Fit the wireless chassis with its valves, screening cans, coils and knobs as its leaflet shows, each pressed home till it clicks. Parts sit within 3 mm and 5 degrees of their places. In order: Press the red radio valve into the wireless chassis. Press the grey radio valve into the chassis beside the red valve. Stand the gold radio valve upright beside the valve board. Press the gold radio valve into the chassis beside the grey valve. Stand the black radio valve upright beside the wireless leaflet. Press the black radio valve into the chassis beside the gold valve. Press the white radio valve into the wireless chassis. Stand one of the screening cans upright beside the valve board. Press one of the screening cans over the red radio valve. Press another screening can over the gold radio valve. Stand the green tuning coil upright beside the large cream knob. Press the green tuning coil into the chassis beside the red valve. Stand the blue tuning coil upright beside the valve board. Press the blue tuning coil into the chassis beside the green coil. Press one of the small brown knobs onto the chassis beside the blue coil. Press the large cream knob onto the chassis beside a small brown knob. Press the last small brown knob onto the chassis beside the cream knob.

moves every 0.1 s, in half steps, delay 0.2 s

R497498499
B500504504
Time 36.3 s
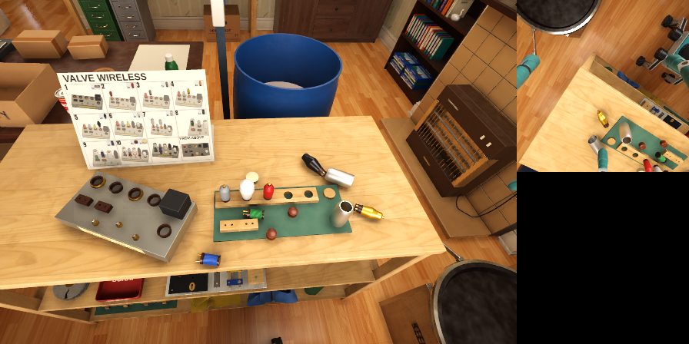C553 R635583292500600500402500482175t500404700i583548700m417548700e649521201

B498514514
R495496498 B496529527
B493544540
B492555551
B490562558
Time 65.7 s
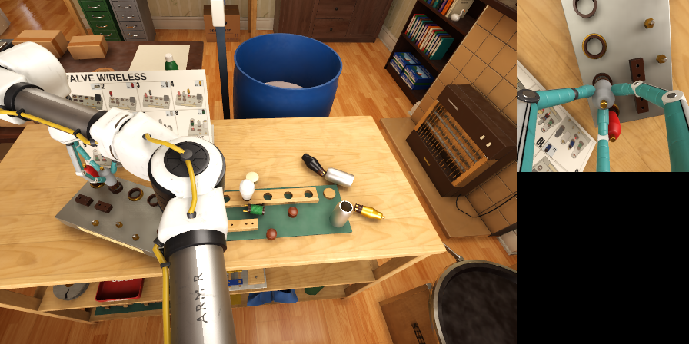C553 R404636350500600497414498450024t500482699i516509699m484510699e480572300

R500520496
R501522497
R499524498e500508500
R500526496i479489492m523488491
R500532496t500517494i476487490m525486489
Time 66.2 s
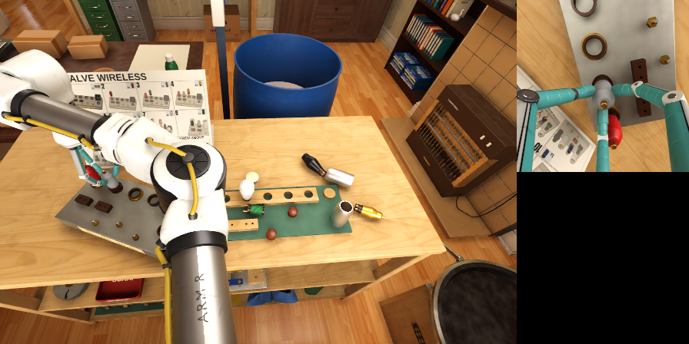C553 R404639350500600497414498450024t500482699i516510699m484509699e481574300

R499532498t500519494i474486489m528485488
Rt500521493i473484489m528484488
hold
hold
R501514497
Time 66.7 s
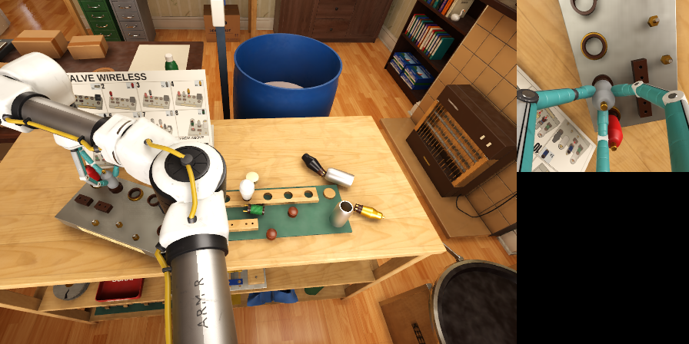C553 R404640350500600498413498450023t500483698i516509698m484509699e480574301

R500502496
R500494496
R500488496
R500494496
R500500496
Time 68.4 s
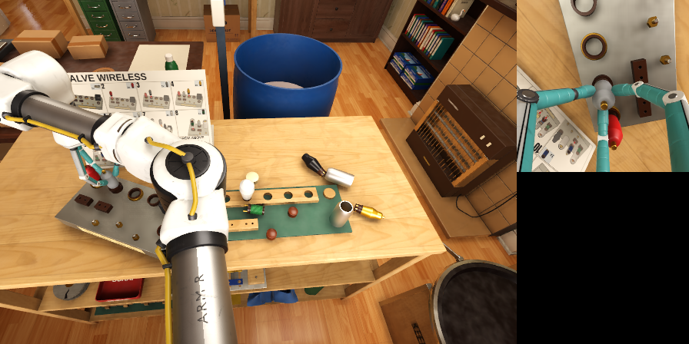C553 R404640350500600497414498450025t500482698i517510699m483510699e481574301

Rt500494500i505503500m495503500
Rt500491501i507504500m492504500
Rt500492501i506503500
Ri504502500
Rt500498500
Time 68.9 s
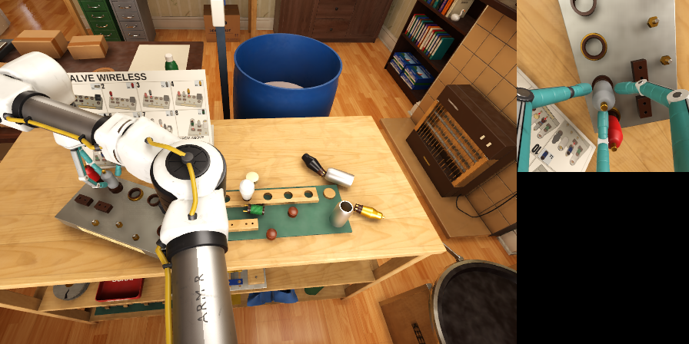C553 R404640350500600497414498450035t500477698i521512699m479512700e481574301

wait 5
R500494496
R500476496
R500452496
R503432497500502500500
R511424495500506500500
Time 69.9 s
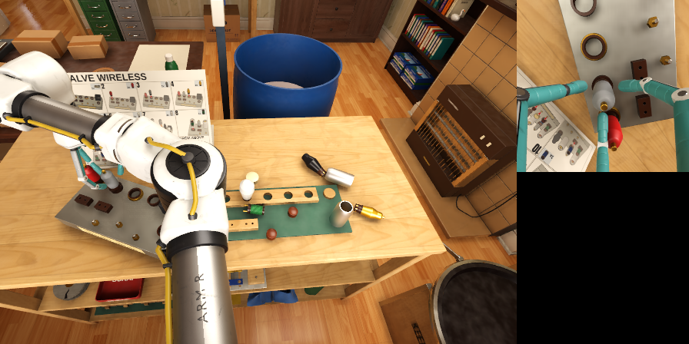C553 R404640350500600497414499450048t500470699i526515699m473515700e481573301

R537430495503516501500e543470503
R571444493504526505500e590476511
R612456492504540509500
R645468491503552512500
R665476489502560514500
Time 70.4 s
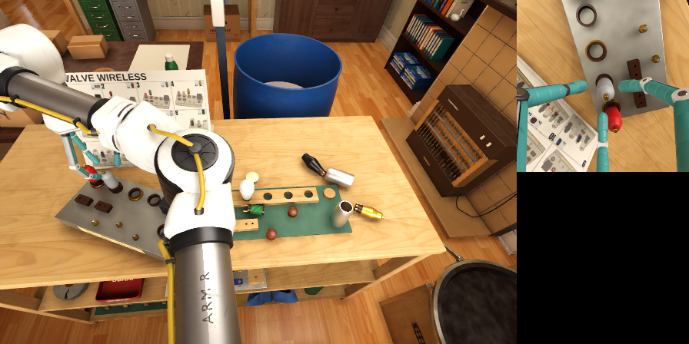C553 R408627349499600498410498456048t500470699i526515699m473515700e486568301

R673484487502564514500e694514478
R677488486500564515500e695514460
R677492486500564515500e684514447
R677496486498564516500
R677500486496566517500
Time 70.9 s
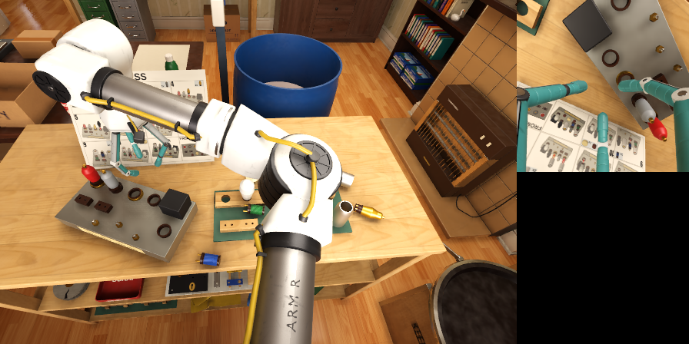C553 R438623348490599503401490492048t500470699i526515699m473515700e523569299

R678502487495566518500
R680502487493564518500
R680506487493564518500
R678506487494564520500
R678510487492564521500
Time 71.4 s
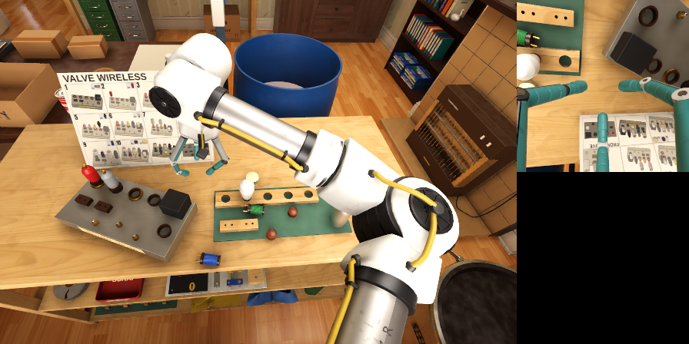C553 R472623347480598508409479535048t500470699i526515699m473515700e556573284

R678510487490562522500
R678512487488562523500
R678514487487562521500e577510387
R678516487485562522500e564514393
R676518488486560523500
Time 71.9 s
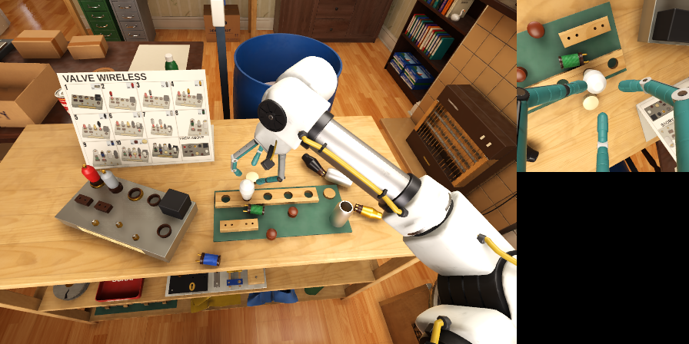C553 R506625345470595513436470570048t500470699i526515699m473515700e578576261

R676522488484560524500
R676526488483560525500
R675528486483560525500
R675530486481558526500e518510451
R675534486481558526500e512510467
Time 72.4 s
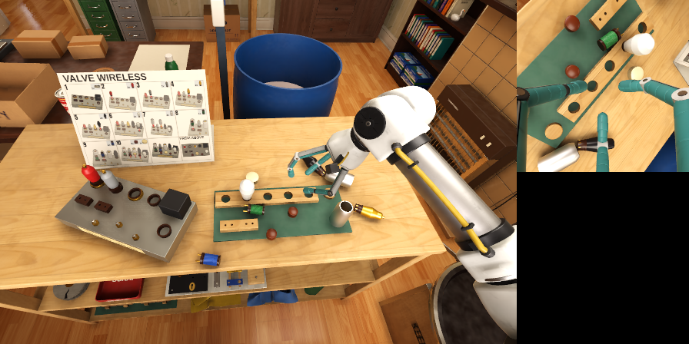C553 R540629343461591518474471592048t500470699i526515699m473515700e589578241

R673538487479556527500e504510489
R672548488479554527500e498506505
R665554489479552527500e491504528
R651562491480548524500
R630570489480542520500
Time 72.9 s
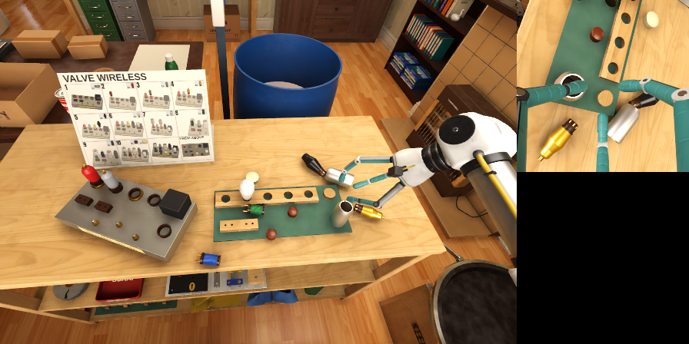C553 R574636342453585522516484597048t500470699i526515699m473515700e591579234

R596568490487530515500
R562562492491520508500
R531542495
hold
hold
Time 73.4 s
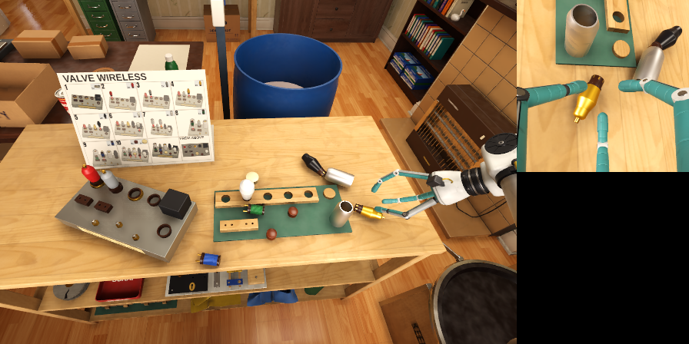C553 R598649340447581525542499591048t500470699i526515699m473515700e589580242

R498498495
hold
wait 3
R492496492
hold
hold
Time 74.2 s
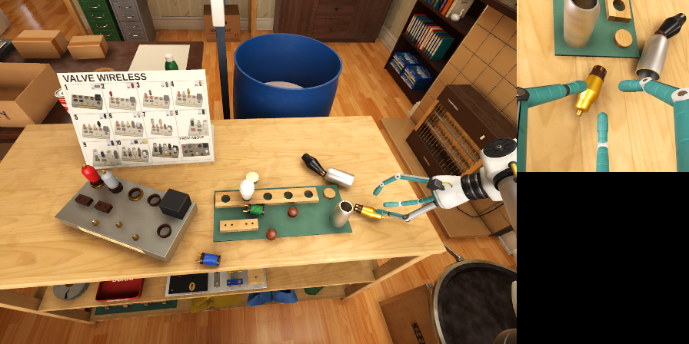C553 R600652341447581526544500590048t500470699i526515699m473515700e588580244

hold
hold
Rt500490500i493496500m507496500
Rt500489501
Rt500489500i493496500m507496500
Rt500491500i496498500m504498500
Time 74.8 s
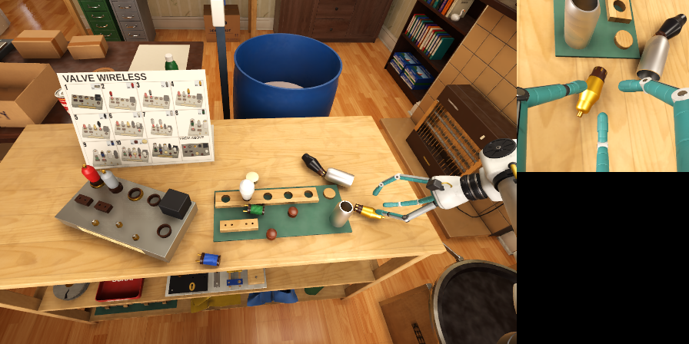C553 R600652340447581526544500590047t500468699i525515699m474514700e588580243

Rm503499500
Ri499499500
hold
hold
hold
R495518498
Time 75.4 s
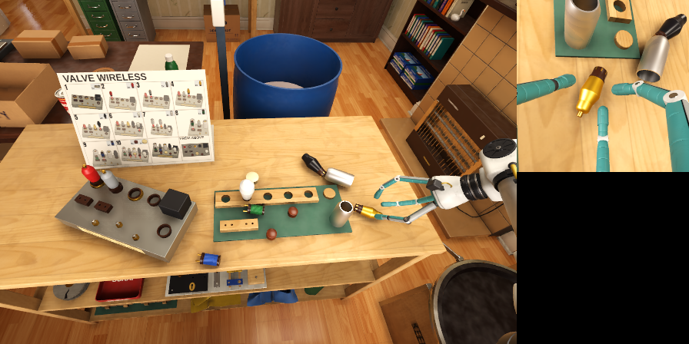C553 R600652340447581525544500590045t500453700i517510699m483510700e588580243

R494540501
R495556502
R496556500
R497540497
hold
R495506493502500499500
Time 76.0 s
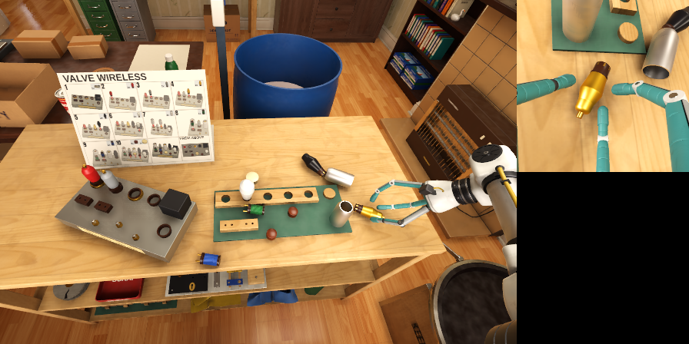C553 R599660341447581525543500590045t500453700i517510699m483510700e586580247

R493498494
hold
hold
Rt500503500i498499500m502498500
Rt500505500i496498500m504497500
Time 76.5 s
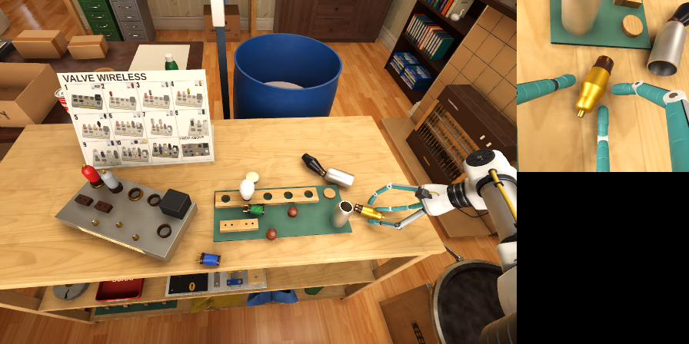C553 R600663341447581526544500590045t500453700i517510699m483510700e586581248

Rt500505500m504497500
Rt500505500i496498500m504498500
Rt500505500i496498500m505498500
Rt500505500i496498500m504498500
Rt500505500i496498500m504497500
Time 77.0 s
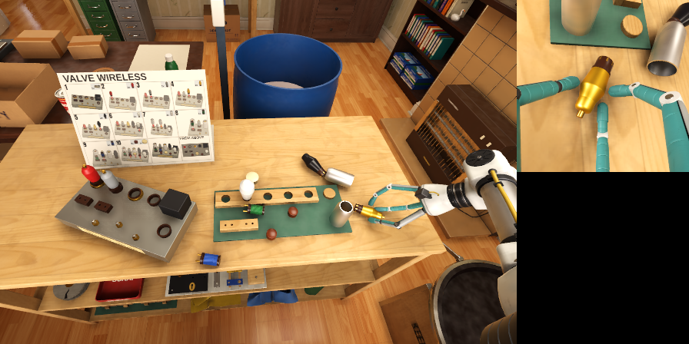C553 R600663342447581526544499590034t500459700i513508699m488507700e586581247

Rt500505500i496498500m504497500
Rt500501500i496497500m501499500
Rt500507498i492495496m508495496
Rt500514496i484490492m517490491
Rt500521495i478486489m524486488
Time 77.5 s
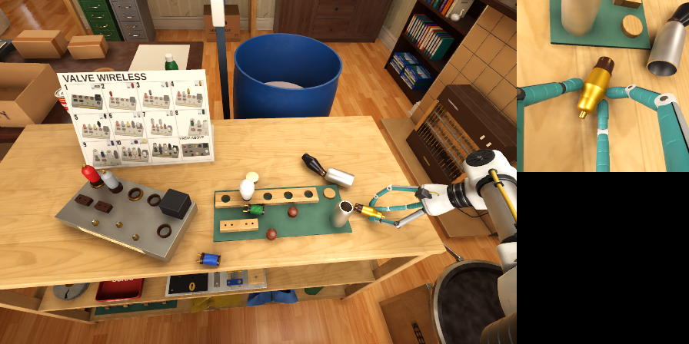C553 R600663341447581526544499590025t500463700i509506700m491505700e586581247

R492492492t500521495i481486490m521486489
R490476493501498497500m517486491
R489456494504496489500t500514497i489490494m509490495
R483442496511490475500i489489495m509489496
R475438498516482458500m509489495e530498424
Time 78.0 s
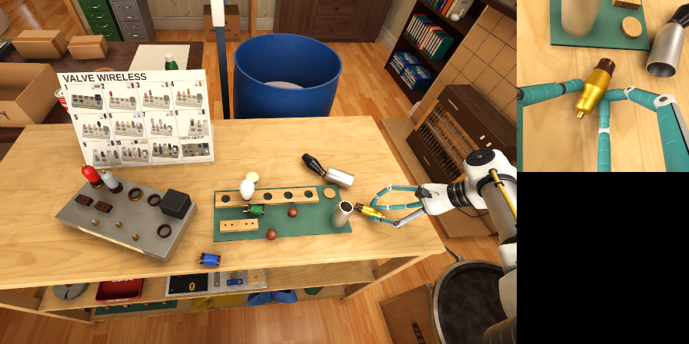C553 R599662342448581526543499590019t500465699i505505698m496505698e586581247

R466442502523474442500i490489495e528494420
R459448507526468430500t500516497i489488494m511488494
R456458509526464421500m511487494
R454464509523460418500t500518496i487487492m513486492
R452472510518458416500t500520495i484485491m515484491
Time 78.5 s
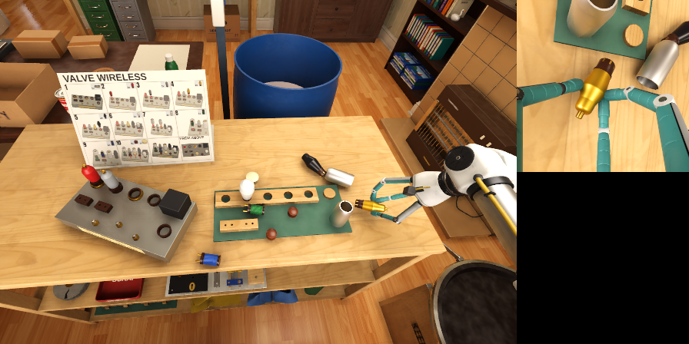C553 R596653342472591530526477594020t500465699i506505698m495504698e592579232

R450478511513458416500t500521495i483484490m516484491
R450486511509460415500e496480515
R450492511506460414500i484484491e491490534
R453498512502462414500m514484492
R453502512497464414500
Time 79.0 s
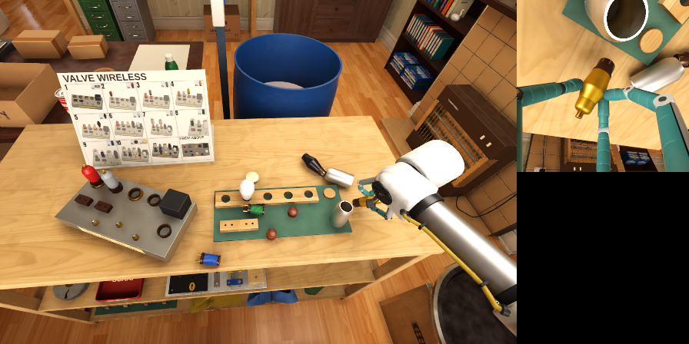C553 R590649345516591537482466592019t500464699i506504698m496504698e593573226

R456508510492468418500
R461516511491472425500
R470524507491480440500
R478528505494486457500
R487522499495492474500i485484491m513483492
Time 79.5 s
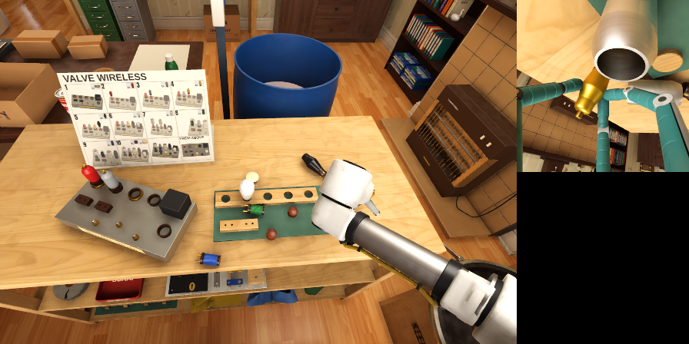C553 R585649348553573542448489585019t500464699i505504698m496503698e590573238

R493512499
hold
hold
hold
Ri486483491m512483492
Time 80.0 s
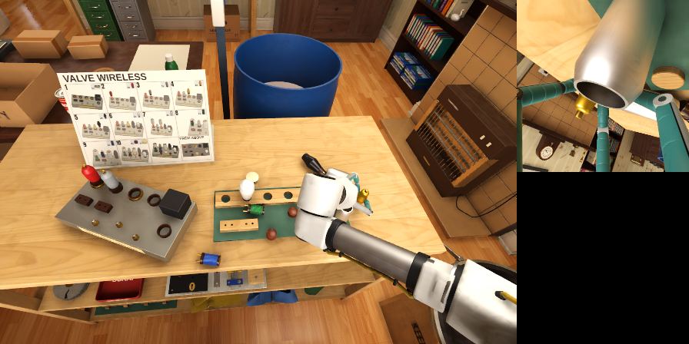C553 R583653349562566543443500582019t500464699i505504698m496503698e587575245

hold
R501496497
R504496498
hold
hold
Ri487483492m511483493
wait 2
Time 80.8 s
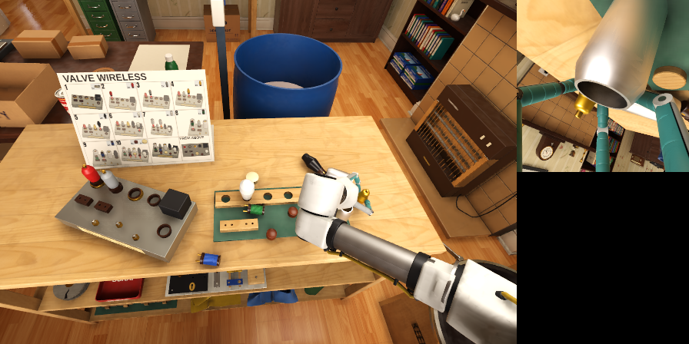C553 R584653349562566543443500582019t500464699i506503698m495503698e587575245

R494508501496500495500
R490516502492500492500
R488518503
Ri488483492m510483493
hold
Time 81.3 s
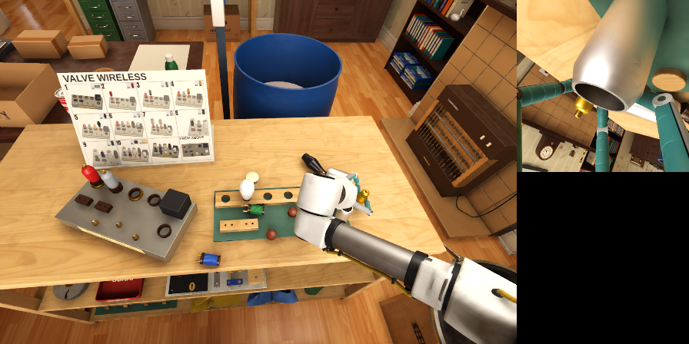C553 R584654349563566542443502582019t500463699i505503698m495502698e586575247

hold
hold
Rt500517497i491489494m508489495
R501500497t500506499i497496498m503496498
Rt500499500i501500500m499500500
Rt500499500i501501500m499500500
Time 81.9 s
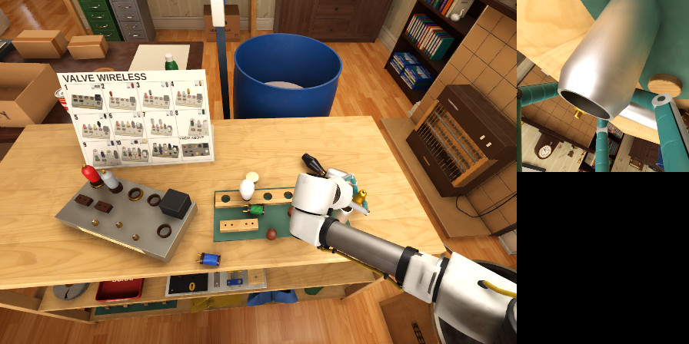C553 R583655349564565540443505582019t500463699i505503698m495502698e585576249

Rt500499500i502501500m499500500
Rt500498500i503501500m498501500
Rt500495500i507504500m494504500
R501496497499500503500t500487500i517510501m481511500
R503490497492500512500t500484501i525515502m474516501
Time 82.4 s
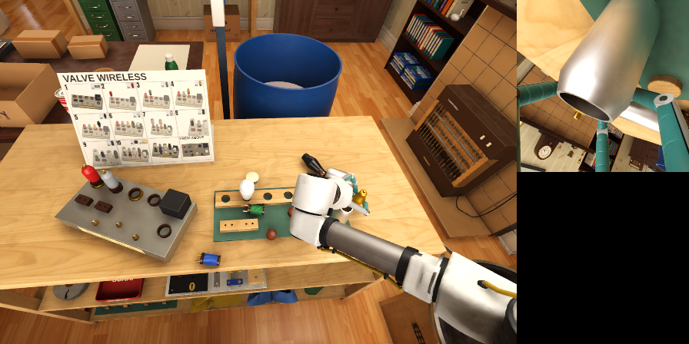C553 R583656349564565540443505582025t500460699i507504698m492504699e585576249

R507480497484502524500t500489501i523513501m477514501
R514476496476502539500t500497500
R518476496470500550500t500503500
R523478497465500559500t500504500i502501500
R524480496460500563500t500504500
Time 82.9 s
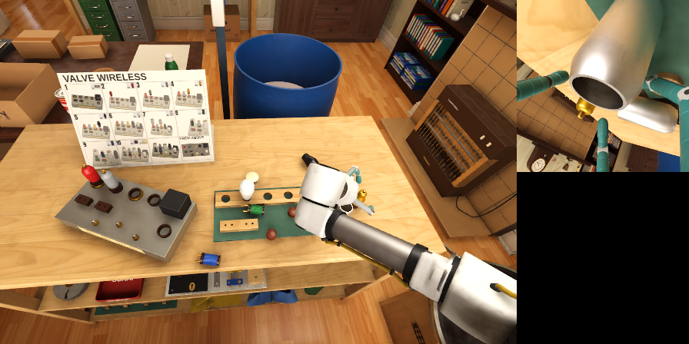C553 R584655349558574535444505582079t500444700i535520700m465521700e586575247

R523482497461500565500t500504500
R521484497462498563500t500504500
R516486497466498556500t500505500
R514488496472498550500t500505500
R507490497482500534500t500505500
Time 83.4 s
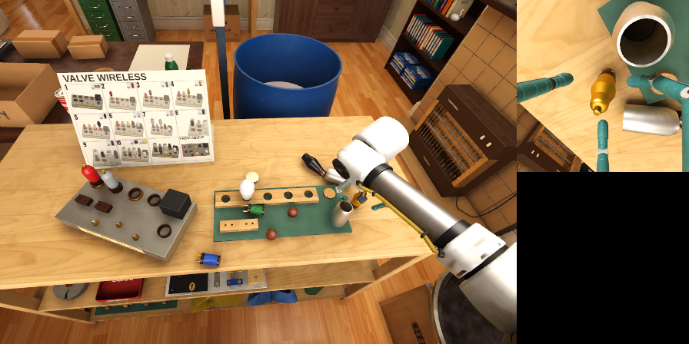C553 R587653347523596513443502582077t500450699i537521700m463521700e587574246

R503494497t500504500
R498494496496500506500
hold
R498496496
hold
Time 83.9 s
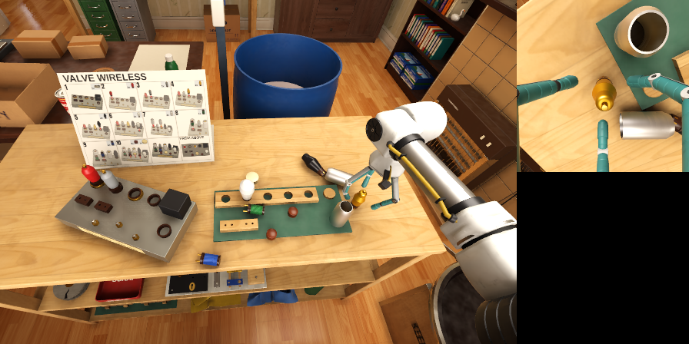C553 R587653346500600501442499581072t500457699i537521700m463521700e584576252

Rt500503500i497499500m502499500
R498498496t500508500i493496500m507496500
R497500499t500512500i490494500m510494500
Rt500512500i490494500m510494500
Rt500512500i489494500m511494500
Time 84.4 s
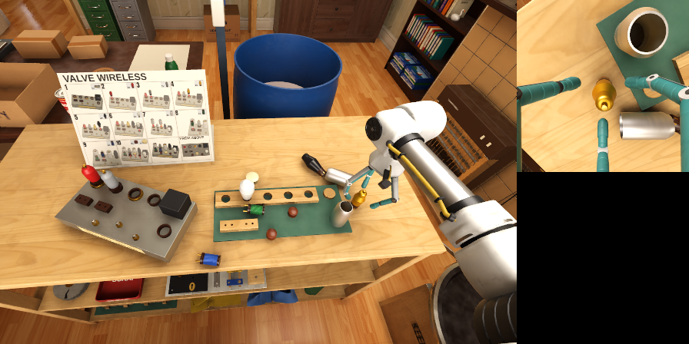C553 R587653346500600500442500581062t500462700i533519700m467519700e583576253

Rt500512500i489494500m511494500
Rt500512500i489494500m511494500
Rt500512500i489494500m511494500
Rt500504499i494496498m506496498
Rt500511495i483490493m516490493
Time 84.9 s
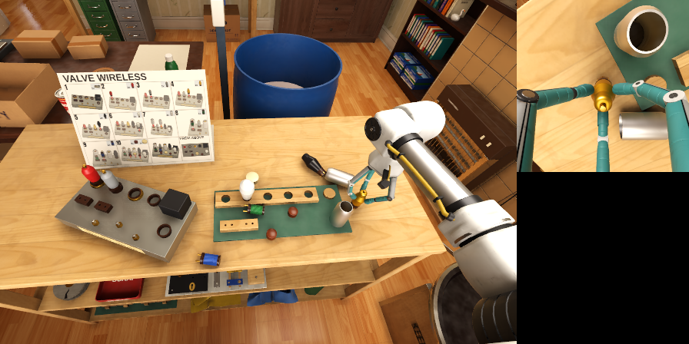C553 R587653347500600500442500581028t500481700i518511700m482511700e583576253

Rt500519491i473484487m526484487
Rt500522491i473484487m527485487
R498492495t500521492m526485488
R496474495t500520493
R487450495
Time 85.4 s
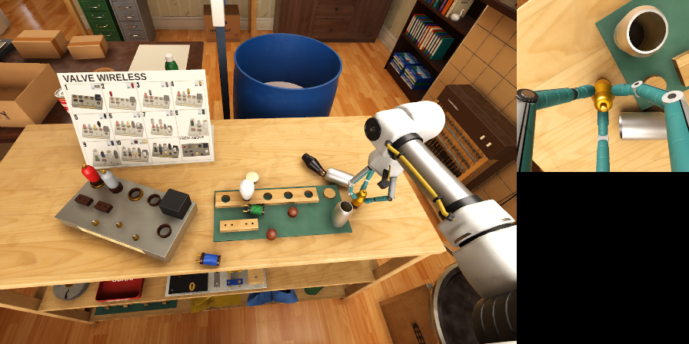C553 R587653347500600500442500581024t500482698i516510699m484510699e583576253

R463422496
R435402496
R397398495
R370404494498500501500
R349416494
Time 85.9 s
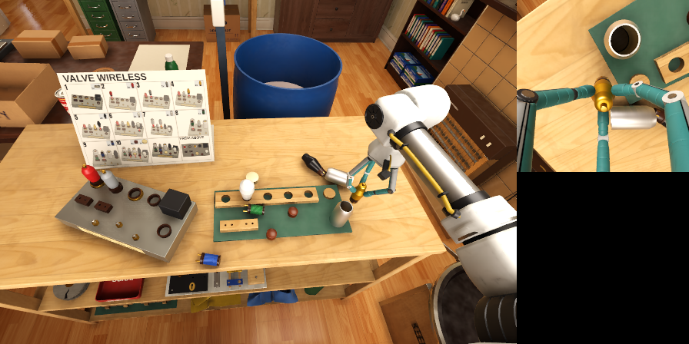C553 R581642347501600500442500581024t500482698i516510699m484510699e583575253

R338428495
R331440493
R328448492
R326458491
R326464491
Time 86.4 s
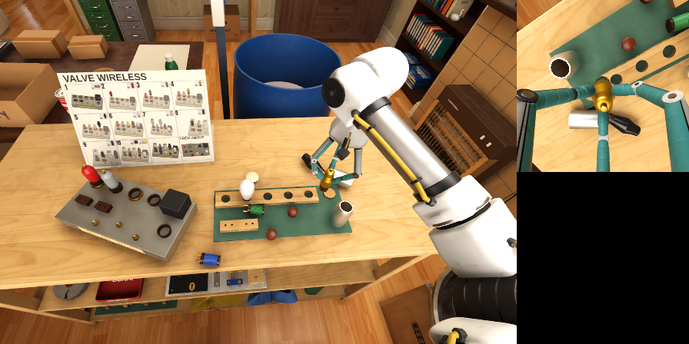C553 R552627346500600500442500581024t500482698i516510699m484510699e580576259

R324468492
R324472492e434496573
R322476493e426490574
R322480493
R322484493
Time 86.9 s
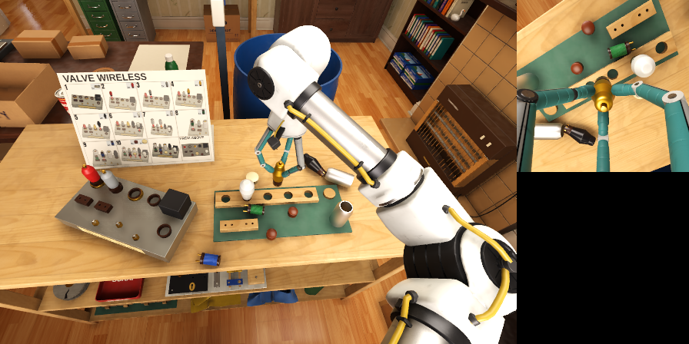C553 R518621346500600500442500581024t500482698i516510699m484510699e569577272

R322488493
R322492493
R321496491e392492563
R321502491501502502500e386482559
R321504491e385474551
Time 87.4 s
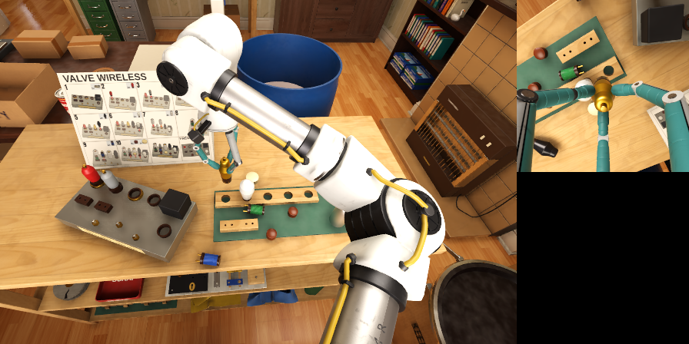C553 R483619345501600500442501581024t500482698i516510699m484510699e551575287

R322510493
R323516495t500519494i473483487m526484488
R325526494
R328534492
R344548492
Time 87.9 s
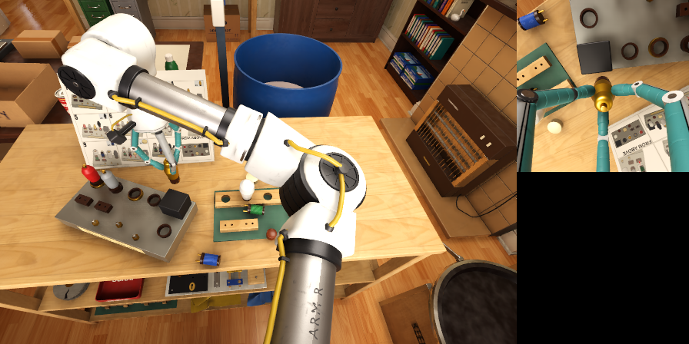C553 R449621345500600499442501582024t500482698i516510699m484510699e527572298

R363560492e387520512
R403566492
R438562494
R472542495
hold
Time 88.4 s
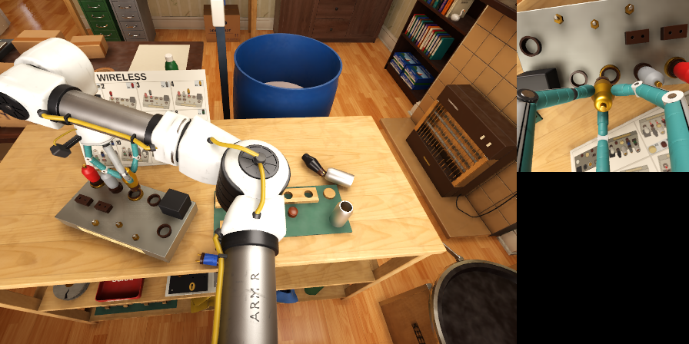C553 R421632345501600499443501582024t500482698i516510699m484509699e503574302

R497506497
hold
hold
hold
R499500498502500499500
R501504497504500500500
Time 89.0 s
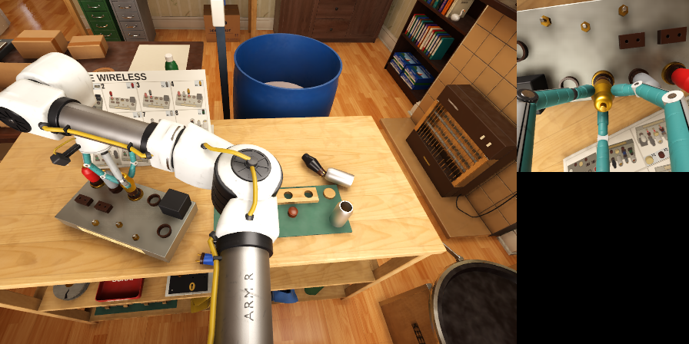C553 R419636344500600500442500582024t500482698i516510699m484509699e500577302

R501510497
R501514497
R501520497t500519494i474483488
R498522496
R498524496
R498524496
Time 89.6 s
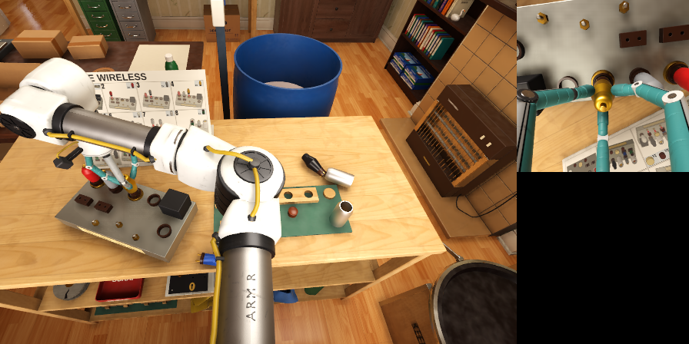C553 R419638345500600502442498582024t500482698i516510699m484509699e501578302

R501528497
R499534498
R499534498t500521493i474485489
hold
hold
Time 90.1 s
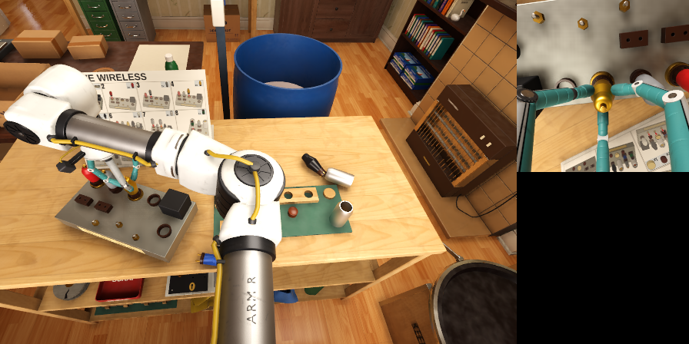C553 R419641345499600502442497582024t500481698i516509699m484509698e501580302

hold
R499516498
R501502497
R501494497
R501490497
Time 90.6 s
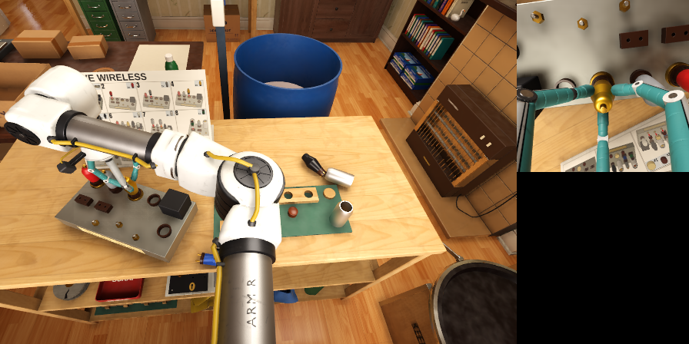C553 R419641345499600502442497582025t500481698i516510699m484510698e501580302

R501494497
R500500496
R500502496
hold
hold
